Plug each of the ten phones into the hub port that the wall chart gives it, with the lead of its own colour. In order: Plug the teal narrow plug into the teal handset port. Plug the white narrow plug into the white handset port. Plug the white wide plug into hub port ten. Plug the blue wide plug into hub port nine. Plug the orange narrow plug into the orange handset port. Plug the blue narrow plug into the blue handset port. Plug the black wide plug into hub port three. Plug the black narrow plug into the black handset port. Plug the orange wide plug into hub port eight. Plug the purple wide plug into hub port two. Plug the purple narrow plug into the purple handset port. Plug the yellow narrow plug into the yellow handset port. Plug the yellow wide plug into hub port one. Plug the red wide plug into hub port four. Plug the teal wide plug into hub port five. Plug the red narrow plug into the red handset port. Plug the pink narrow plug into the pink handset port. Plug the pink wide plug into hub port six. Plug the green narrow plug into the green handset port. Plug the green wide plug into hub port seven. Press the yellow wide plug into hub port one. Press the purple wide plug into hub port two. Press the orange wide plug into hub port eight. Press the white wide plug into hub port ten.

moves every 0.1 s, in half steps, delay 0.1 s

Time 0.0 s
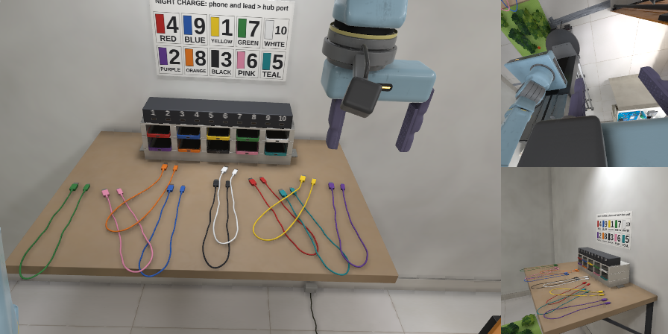C535 R526550336499600501600501500072e457503293

hold
B500500495
B500500483
B500500466
B500500451
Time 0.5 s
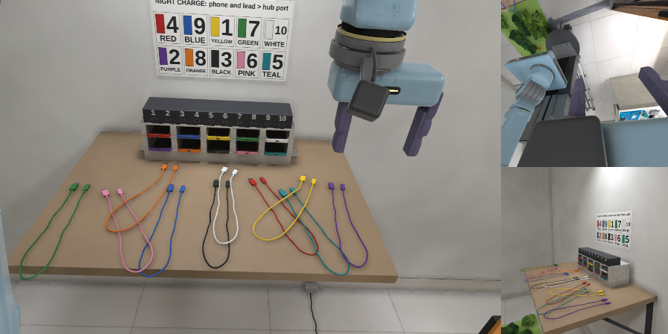C535 R528550333499600501600501497072e458503293

B500500440
B500500435
B500500433
B500500436
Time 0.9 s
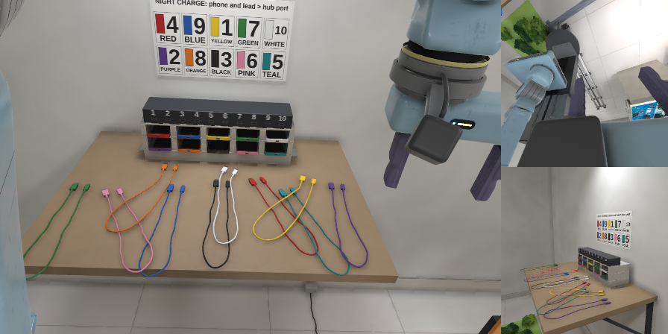C535 R539550316499600501598501478072e462503289

B500500445
B500500457
B500500474
B500500490
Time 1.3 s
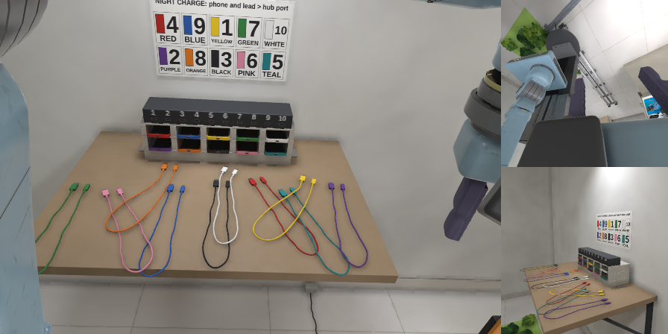C535 R545550300500600501593501464072e465503286

hold
hold
hold
hold
R493506515500498500500
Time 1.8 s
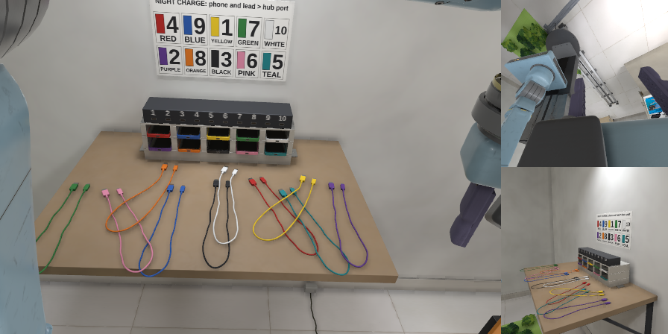C535 R545550299500600501593501463072e465503285

R484514533
R475524559500496500500
R465532579500492500500
R460536591497492500500
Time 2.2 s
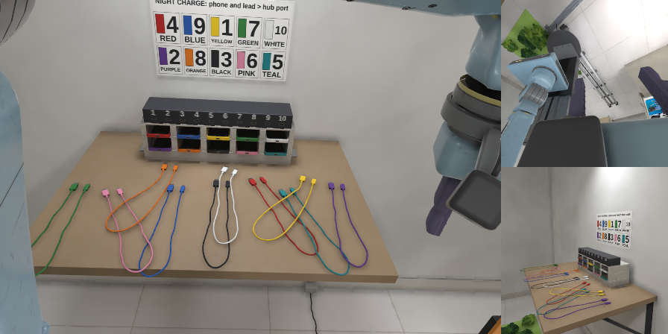C535 R542553306499600501594501465072e463503286

R459536592497492500500
R460536591500492500500
R458536591500492500500
R458538591500492500500
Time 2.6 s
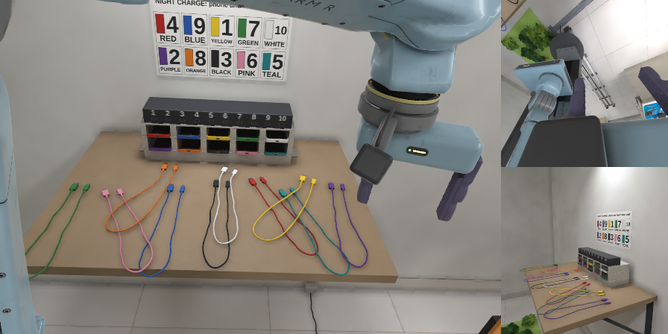C535 R534560324499600499595501470072e462503289

R459538592500492500500
R458538594500492500500
R459536592500492500500
R459536592500492500500
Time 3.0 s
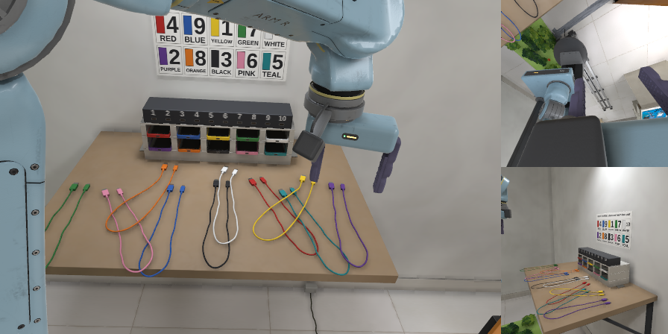C535 R524569346499600498597500477072e465504294

R459536592498492499500
R456538593498492499500
R458538591499492502500
R459538592499492502500
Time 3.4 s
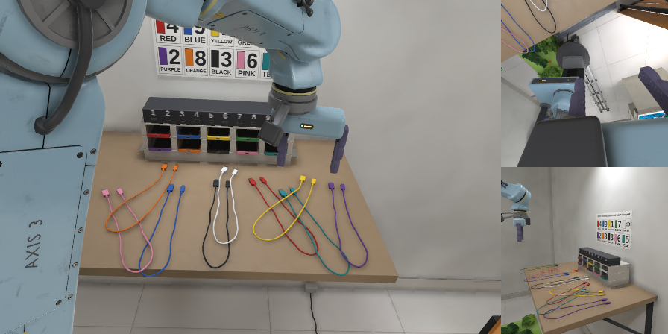C535 R515578366500600497598500482072e470507303

R459538592500492500500
R458538591500492500500
R459536590500492500500
R460538591500492500500e523538568
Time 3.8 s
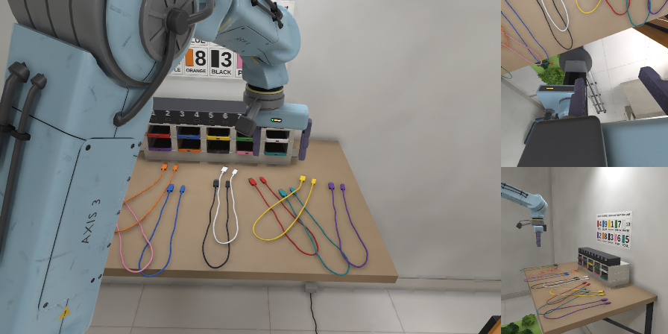C535 R506586387499600496599500489072e476512317

R459538590500492500500
R462534582500492500500
R468528568500494500500
R477520550500496500500
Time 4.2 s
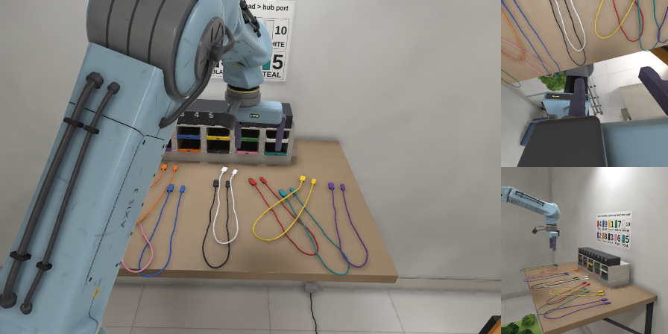C535 R498594406500600495600500495072e480521332

R487514530
R495506514
hold
hold
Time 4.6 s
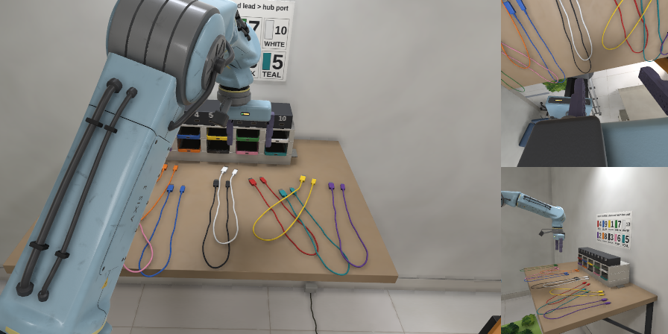C535 R494597414500600495600500497072e480526339

hold
hold
R514508505501496498460
R530520513503494500460
R554538521506490502460
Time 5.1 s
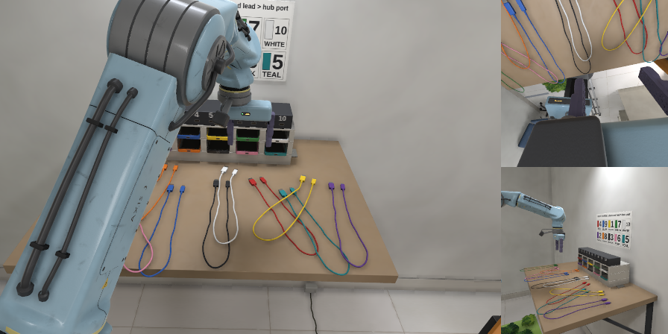C535 R495597414500600495600500498072e480526339

R572550528509486502460
R581556532510484500467
R582556535510482500500
R583556536510484500500
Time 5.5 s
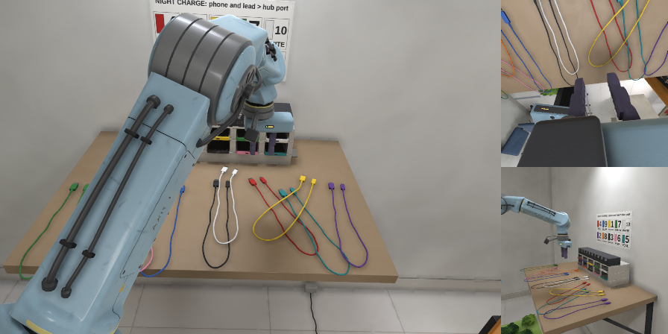C535 R510607420499600501600501507024e489534344

R584556535509484502500
R584558535510484503500
R583558533510484503500
R575552530509484502500
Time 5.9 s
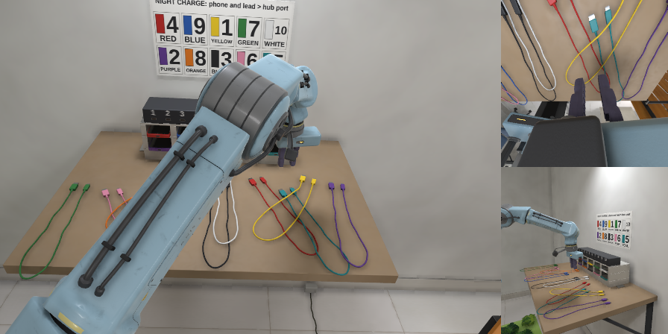C535 R526618426498600506598501518019e501550349

R565546527507486500500
R548532519507492500500
R529518512504496501500
R512506507
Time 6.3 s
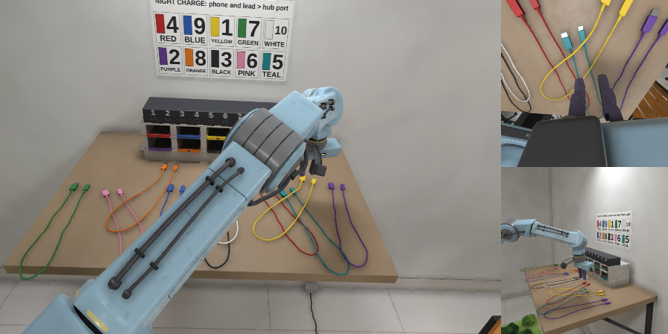C535 R541629432495599512596501529019e508566354

hold
R500500500
hold
hold
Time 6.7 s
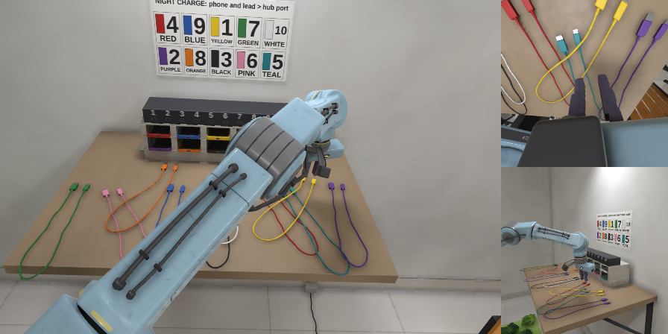C535 R544630433495599513595501530019e508569355

hold
R496506505509500502500
R491518511518498506500
R484532521530498510500
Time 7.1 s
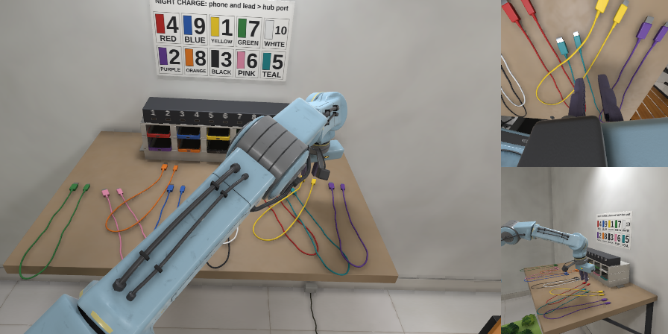C535 R543631434494598518595501530019e509568354

R478544529542498515500
R473550532548498517500
R476548532545500517500
R478546531533500513500
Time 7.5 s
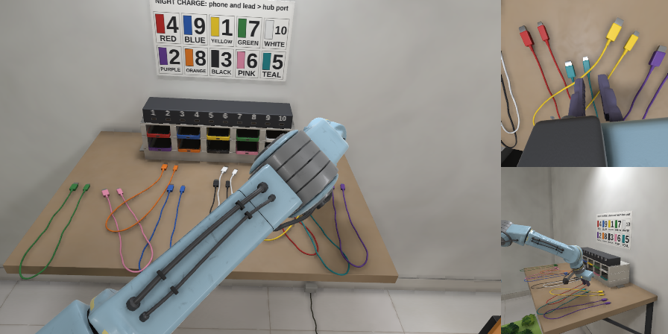C535 R538641440484588545595501532019e518569346

R484542531520500507500
R488534526
R491528518
R496518512
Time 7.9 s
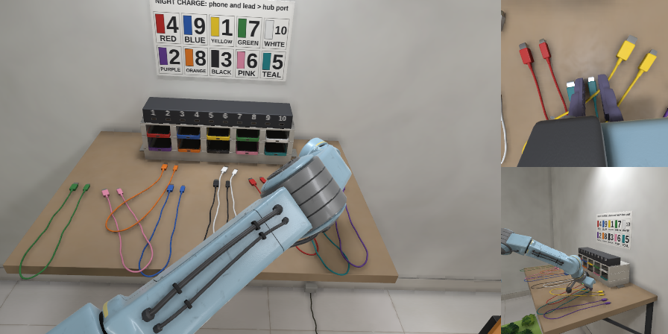C535 R535649446480581556595501532019e522578345

R498510506
hold
hold
R500500500
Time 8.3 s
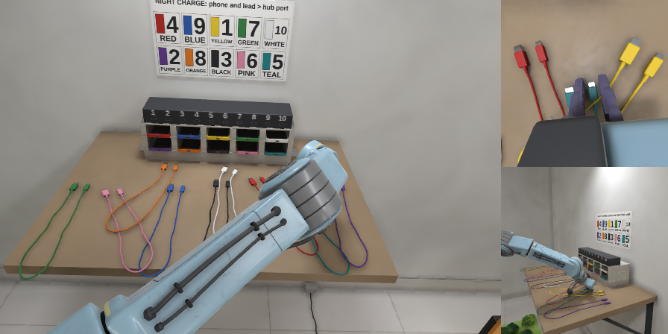C535 R535651448480581556595501532019e522580347

hold
R503500492
R506502482
R510502475
R508502476e519496472
R506502482500500500500e516500479
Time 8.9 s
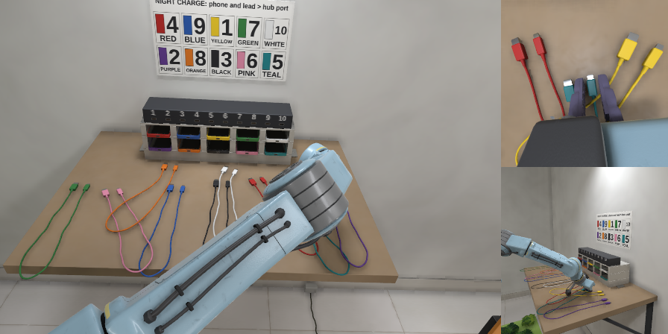C535 R536651444480580556595501532019e523579344

R503502492500500500481e504498495
hold
hold
hold
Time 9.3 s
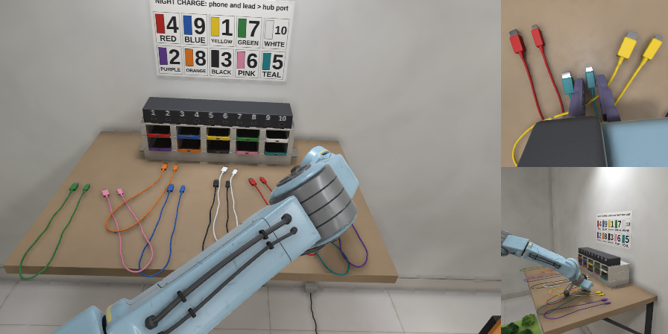C535 R537651442480580556595501532012e525579341

hold
hold
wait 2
R497498508500502500500
R493494520
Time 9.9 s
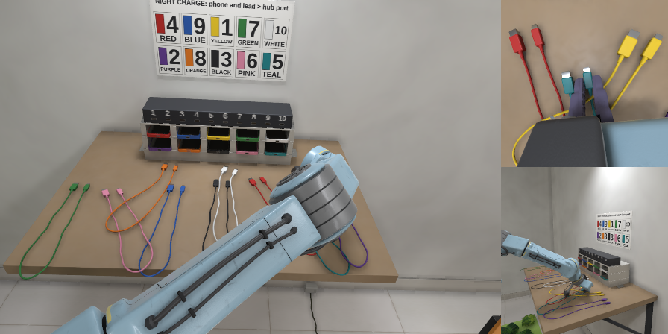C535 R537651442480580556595501532011e525578342

R489492534500506500500
R485496542500510500500
R483496545500512500500
R482494547500514500500
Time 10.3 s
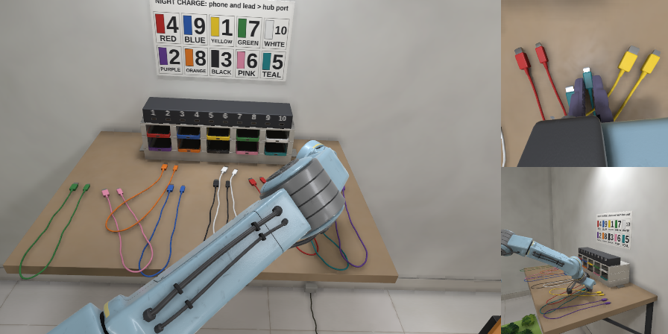C535 R535650447482580557596501529011e521579347

R476480547500522500500
R471466548500528500500
R469458547501528498500
R474462540501526498500
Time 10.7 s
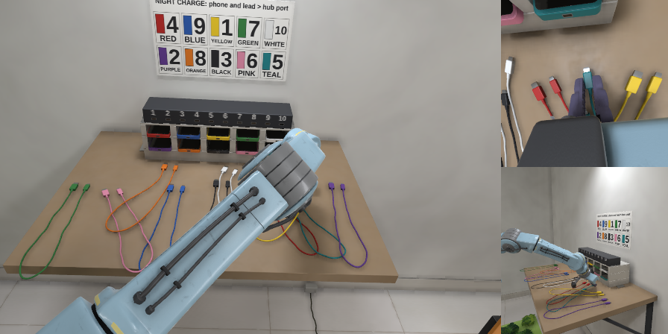C535 R530646459491580559599502513011e512577355

R483474532500518500500
R490490523
R499500512
hold
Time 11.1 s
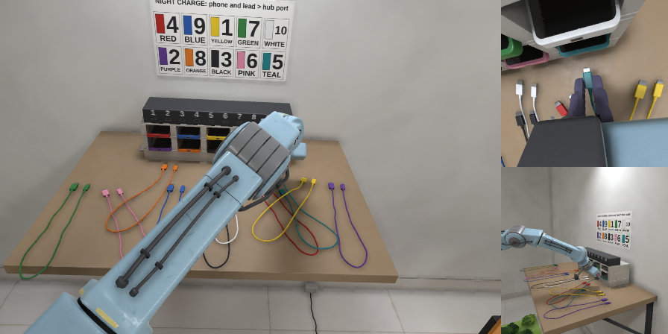C535 R526641466499580559600502499011e504574361

hold
hold
hold
R501502511
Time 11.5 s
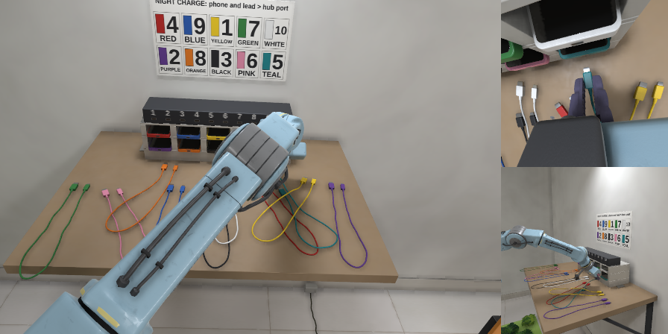C535 R526640466499580560600502500011e504575362

R501502521
R500504520
R499500514
R500500513
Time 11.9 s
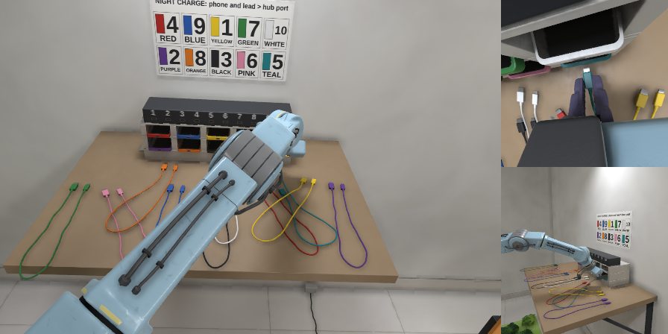C535 R526641470499580559600502500011e502579364

R499500514
R501500516
R499500517
R501500516
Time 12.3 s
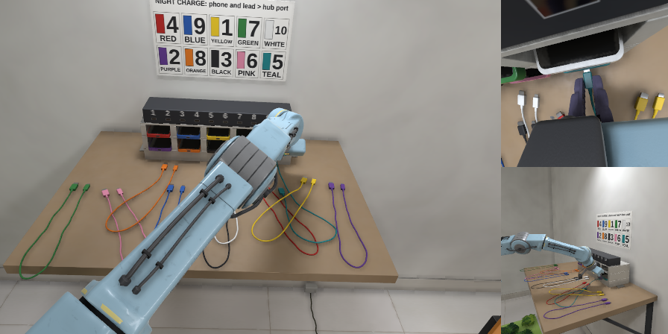C535 R526641472499581559600502500011e500583367

R500500510
hold
hold
R499500512
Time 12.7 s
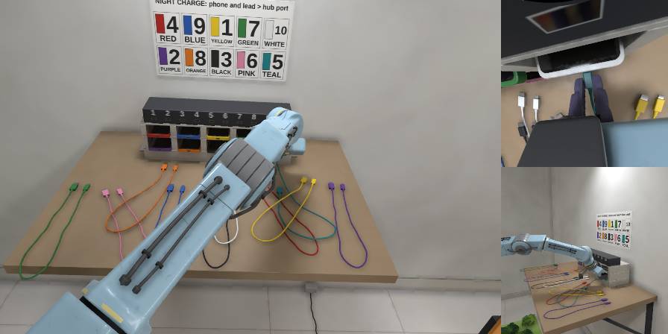C535 R526641472499581559600502500011e499585367

R499500514
hold
hold
hold
R501500508
